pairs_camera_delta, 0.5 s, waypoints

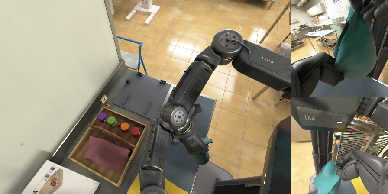R 219 181 579, 50 31 81, 34 79 -50, 0, tips 14 40 101, 17 50 105, 3 46 104, -11 43 102, -23 45 92. L 199 216 722, 28 81 52, -86 45 -24, 4, tips 14 -35 101, 17 -50 103, 4 -54 104, -10 -52 102, -23 -53 92. Base. Camera 857, -3 -52 -85

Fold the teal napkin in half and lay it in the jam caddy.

R: position x=+0 y=+0 z=+0 thumb thumb_x=+0 thumb_y=+7 thumb_z=-3 index index_x=+0 index_y=-10 index_z=-3 middle middle_x=+0 middle_y=-2 middle_z=-1 ring ring_x=+0 ring_y=+1 ring_z=+0 little little_x=+0 little_y=+0 little_z=+0 | L: position x=+0 y=+0 z=+0 grip=-4 thumb thumb_x=+1 thumb_y=-7 thumb_z=-2 index index_x=+0 index_y=+5 index_z=-1 middle middle_x=+0 middle_y=+4 middle_z=+0 ring ring_x=+0 ring_y=+3 ring_z=+0 little little_x=+0 little_y=+2 little_z=+0 | base forward=+0 left=+0 turn_left=+0.0
